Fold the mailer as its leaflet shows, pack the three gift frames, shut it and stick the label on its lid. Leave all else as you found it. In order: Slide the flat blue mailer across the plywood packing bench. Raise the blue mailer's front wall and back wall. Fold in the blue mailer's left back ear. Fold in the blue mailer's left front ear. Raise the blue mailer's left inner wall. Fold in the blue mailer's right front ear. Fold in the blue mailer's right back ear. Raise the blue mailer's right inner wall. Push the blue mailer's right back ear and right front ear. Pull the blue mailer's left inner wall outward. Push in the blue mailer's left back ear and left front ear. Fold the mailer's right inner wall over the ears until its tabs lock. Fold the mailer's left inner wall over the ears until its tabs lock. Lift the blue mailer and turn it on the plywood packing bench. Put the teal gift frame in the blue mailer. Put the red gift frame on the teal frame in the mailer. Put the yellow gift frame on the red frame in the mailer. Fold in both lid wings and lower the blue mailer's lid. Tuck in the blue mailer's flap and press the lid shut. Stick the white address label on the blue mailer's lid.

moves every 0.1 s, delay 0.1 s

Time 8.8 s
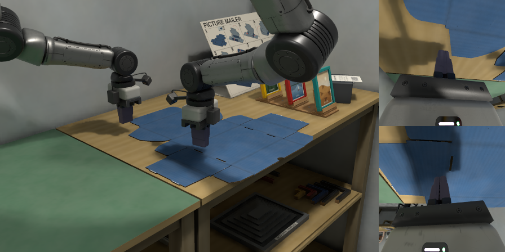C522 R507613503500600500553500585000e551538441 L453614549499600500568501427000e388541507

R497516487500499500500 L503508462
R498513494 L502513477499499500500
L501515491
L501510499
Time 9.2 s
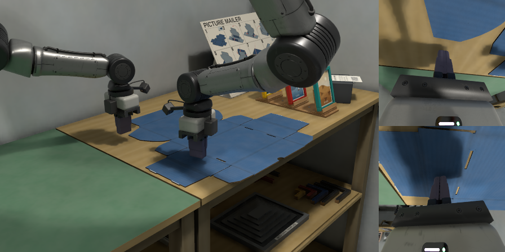C522 R505618497500600500552500585000e550539437 L453616533500600500570500429000e384546498

L500504500
hold
hold
R501505500 L500505501
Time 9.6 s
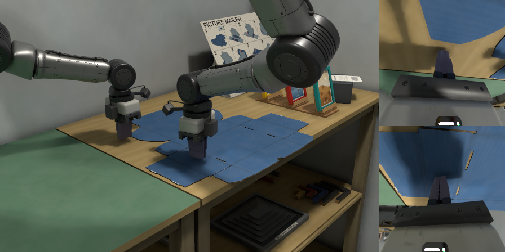C522 R505618497500600500552500585000e550539437 L454619533500600500570500429000e385546498

R501509500 L500510500
R500511499 L500511500
R499509500 L500509500
R499505500 L500505500
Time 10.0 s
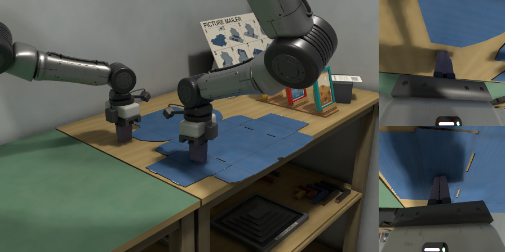C522 R505621497500600500552500585000e549540437 L453622533500600500570500429000e386546498

hold
hold
L503504503
L507503507500501500500
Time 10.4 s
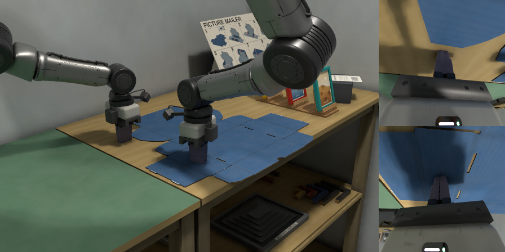C522 R505622497500600500552500585000e549540438 L453622533500600500570500429000e386546498

R499504500500505500500 L513503515500505500500
R499504500500510500500 L520503523501510500500
R502499502500499500500 L500500500500500500510
L498499498500500501505
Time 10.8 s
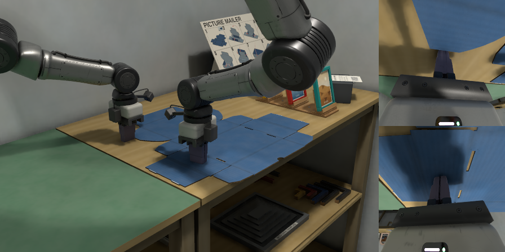C522 R505621497500600500556500583000e548540437 L455622535500600500569500428000e388546499

hold
hold
hold
R499502500
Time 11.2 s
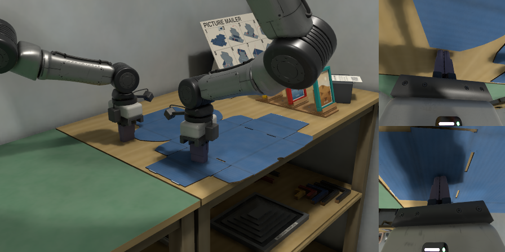C522 R506621497500600500553500585000e549540438 L455622535499600500569501428000e388546499

R500503500 L501500501
R500503500 L504500506500503500500
L508500511500507500500
L511500514500508499500
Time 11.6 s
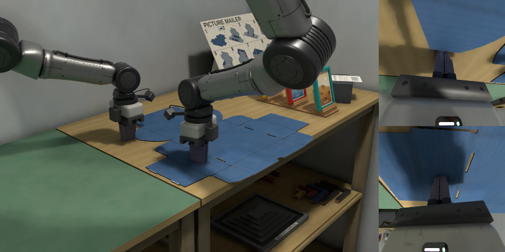C522 R506621498500600500553499585000e549540438 L456622536499600500567500426000e389545499

L512500514500508499500
L512500513500508500500
L513500513500508500500
R500503498 L513500512500508500500
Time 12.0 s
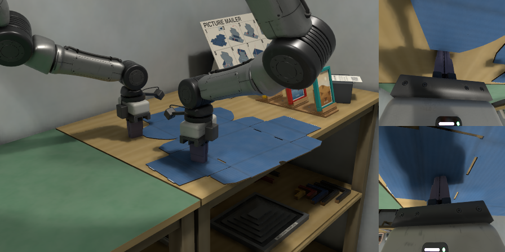C522 R506621498500600500554499584000e548540438 L462622543499600500556500417000e398542504

L513499512500508500500
L513500511500508500500
L513500510500508500500
L508500506
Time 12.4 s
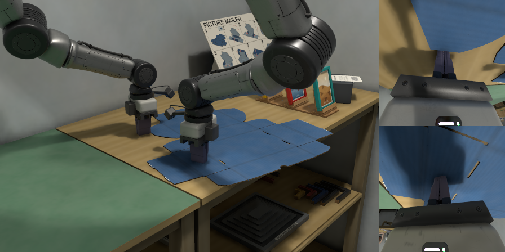C522 R506621498500600500554499584000e549540438 L467622547499600499546500411000e407538507

hold
hold
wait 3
L498501499
hold
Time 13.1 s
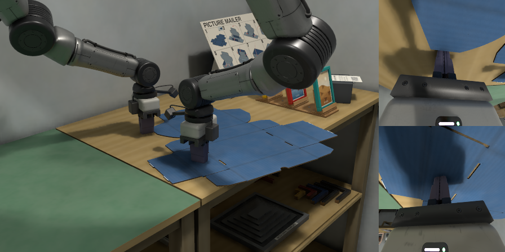C522 R506622498501600501554499584000e549540438 L468622548499600499545500411000e408538508

hold
hold
R499495498 L500492499
R500487498501499500500 L501484499501500499500
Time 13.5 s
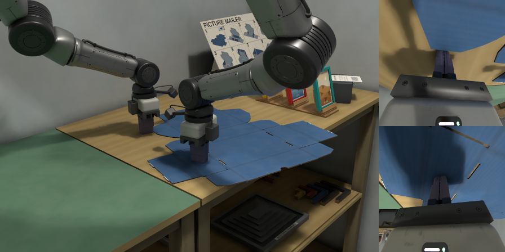C522 R506622498501600501554499584000e549540438 L468622548499600500545500411000e408538507

R503479501506495500500 L510479497503500494500
R508477502511490500540 L522479494506499489500
R514481499513488500540 L534483489507498486500
R520488498513488500540 L539489487508498485500
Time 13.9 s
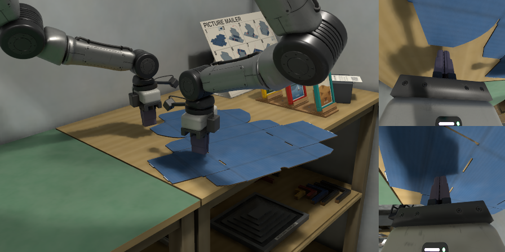C522 R507614498500600509547492588000e554537434 L472614547507600504546500411000e402540507

R525493498514488500540 L544493485508498485500
R529496498514488500540 L546495485508499486500
R532499496513488500537 L544497485507499487500
R532499497514487500500 L540500487507499487500
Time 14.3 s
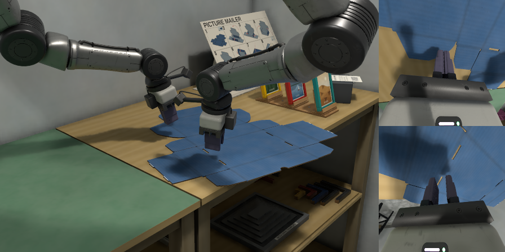C522 R519610497497595530529472591028e566527425 L492610539530594517548500412000e408543499

R531499497514487500500 L533505489506498489500e518500489
R531499496514488500500 L527509490505499491500
R532499496513489500500 L516512495
R531499496513488500500 L505514498501500498500
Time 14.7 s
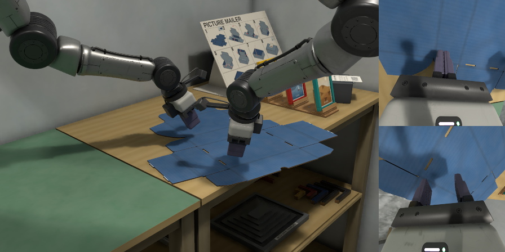C522 R530610495491589545514456589052e571521419 L504612535542587524550499413000e414543496

R531499496514488500500 L500509500
R530498497514488500500
R530499496514488500500 L500500500
R531498497514488500500
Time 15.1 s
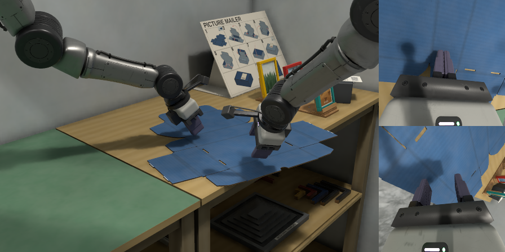C522 R545609493481577561497437578052e575515412 L506616534544586525550499413000e417542494

R530498496514488500500
R530498496514488500500
R530499495514488500500
R529500495513488500500
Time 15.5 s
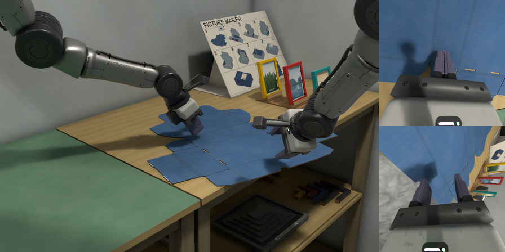C522 R556609491471565570486425564052e574515408 L506616535544586524550499413000e417542494

R526504495511490500500
R521510497510492500500
R514519498507494500500
R509526498504496500500
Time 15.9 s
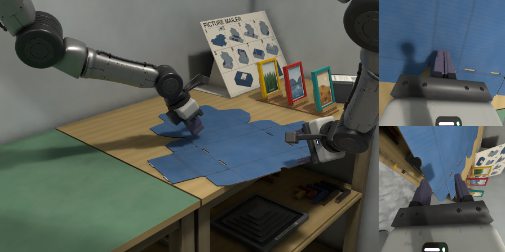C522 R568610489460553575477415548052e571520409 L506616535544586525550499413000e417542494

R504526499502498500500
R501522500
R500513500
hold
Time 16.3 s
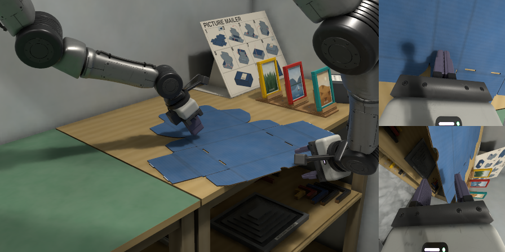C522 R570621489457550575475413543052e563530419 L506616535544586525550499413000e417542494

hold
hold
hold
hold
L501500501
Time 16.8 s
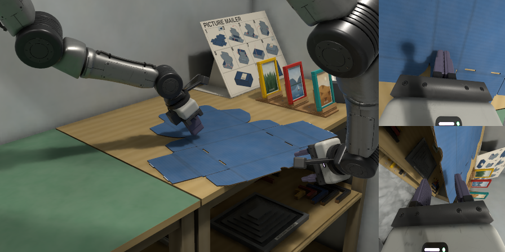C522 R570622489457550575475413543052e563530419 L506616535544586525550499413000e417542494

hold
hold
hold
R494501510 L501505500
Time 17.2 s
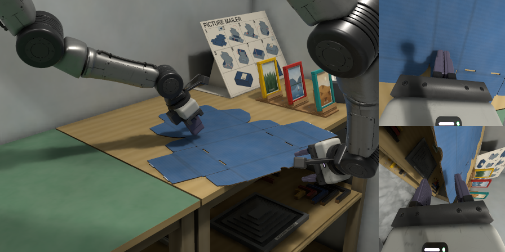C522 R570622489457550575475413543052e563530419 L506616535544586525550499413000e417542494

R488501521 L501509499
R483499529500501500500 L501510500
R483498527500501500460 L500509500
R489495518500500500460 L501505499500501500500
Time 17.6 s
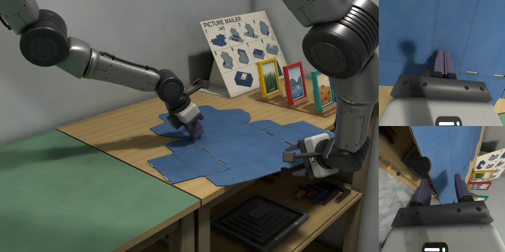C522 R564622499457550576476413544052e561531423 L506619535544586525550499413000e420541494

R495492510500500500460
R499493503
R499495501
R499497500500500500460
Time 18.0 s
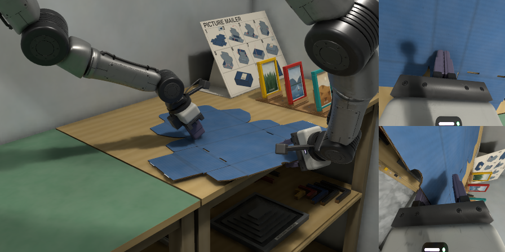C522 R563619501458550575475413544035e563530422 L506619535544586524549500413000e420541494

R500499500500500500465
hold
hold
hold
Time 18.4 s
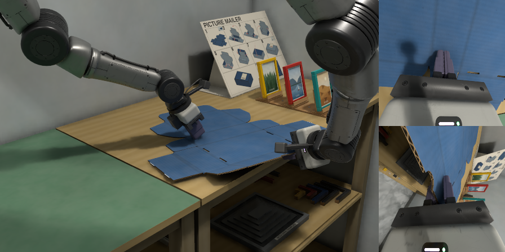C522 R562618502457549576476413543007e563530422 L506619535544587524549500413000e420541494

L499504499
hold
Re498502497
Re494505493
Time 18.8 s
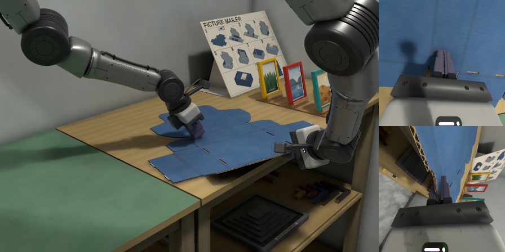C522 R562618502457549576476413542003e563530422 L507619535544586524549499413000e420541494

Re491508491
Re489509491
Re488509492
Re488509493
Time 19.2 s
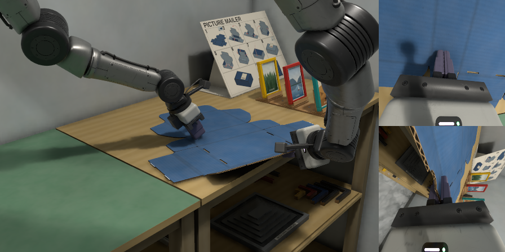C522 R562618502457549576476413542003e557534419 L507619535544586524549499413000e421540494

Re487509493
Re487510494
Re486510495
R501498498497500498500e491506492
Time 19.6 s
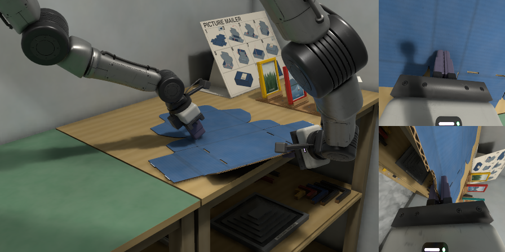C522 R562618502457549576476413542003e553538417 L507619535544586524549499413000e421541494

R501492499494500496500
R500485501490500494500
R500476503487500492500
R498471505484500491500
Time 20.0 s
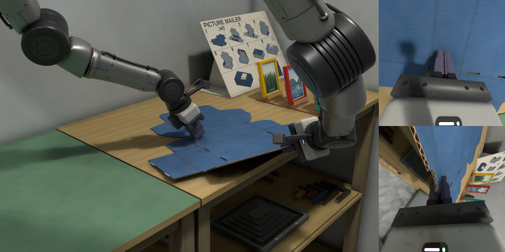C522 R562614502460558571471419551003e554537413 L507619535544586524549499413000e421541494

R496471507484500491500e547455507
R495472509484499491500e541456517
R493473510485499492500
R492474511485499492500
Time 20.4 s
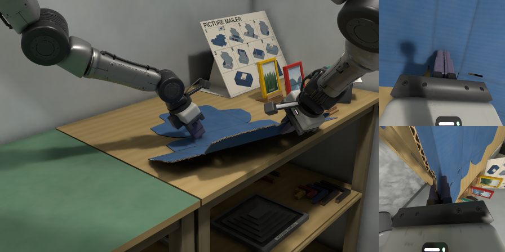C522 R560602506469577556462436567003e572520414 L507619535544586524549499413000e420541494

R491475513484500492500
R489476515483500491500
R488477518482500491500
R488479519483500491500
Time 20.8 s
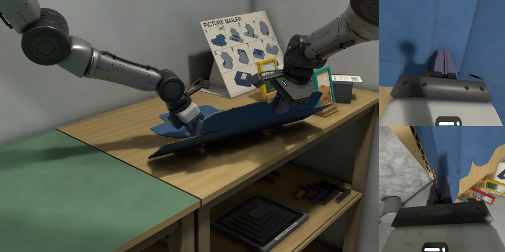C522 R557592512480591537455458579003e578512422 L507619535544586524549499413000e420540494

R487480521483500491500
R486482522483500491500
R485484524483500491500
R485487525483500491500
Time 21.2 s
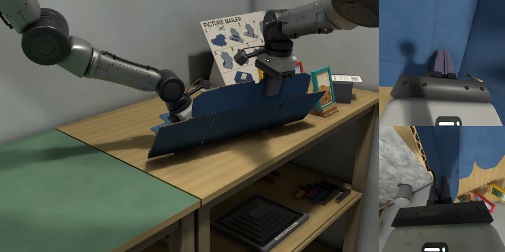C522 R551583522495599511451488586003e574515441 L507619535544586524549499413000e421540494

R484489526483500491500
R484490526483500491500
R486493522486500493500
R491496513491500496500
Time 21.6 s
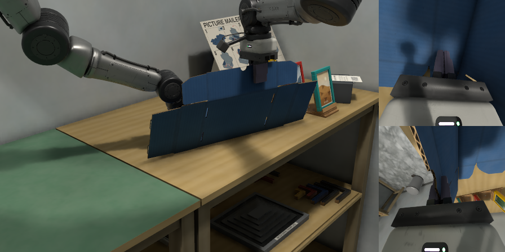C522 R546579531506599491451511586003e568516456 L507619535544586524549499413000e421540494

R504504491500500501500
R516512471509500506500
R522519461513500509500
R521524462514500509500
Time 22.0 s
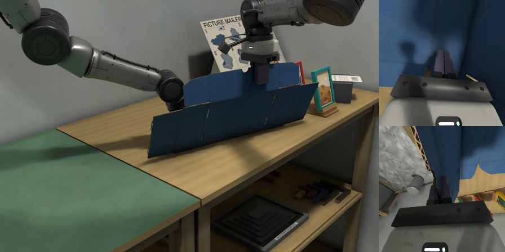C522 R550582524502600498450503587003e571516449 L507619535544586524549499413000e421540494

R519529465514500509500
R517533467514501509500
R514536472513501509500
R511536476513500509500
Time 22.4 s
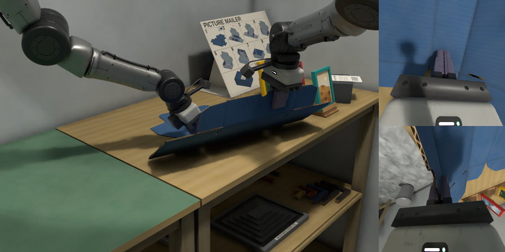C522 R558595511490597521452477584003e576514429 L507619535544586524549499413000e420540494

R508537481512500509500 L498498498
R506538485511500508500 L499490497
R504537489510500507500 L499479495
R503534495508501506500 L499474494501500500500
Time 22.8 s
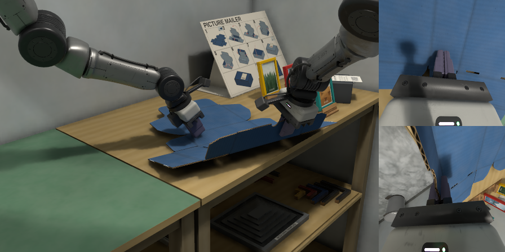C522 R561608505480591537455458579003e574517423 L507616534544587524549499413000e419541494

R499523511505504504500 L495477492505505502500
R495511525502507502500 L492482491510511504500
R496503523 L490485492512513505500
R498501509499502500500 L491485492513514505500
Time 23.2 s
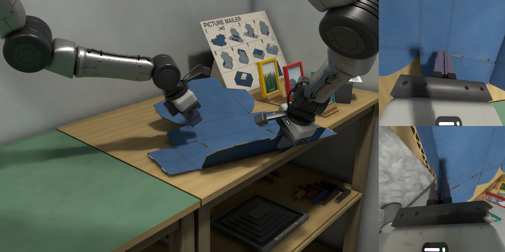C522 R560616511478586546462449577003e568525426 L504606530543585529538512408000e408545494

L492486490513514505500
L491487491513514505500
L489490494512514505500
L488494497512513505500
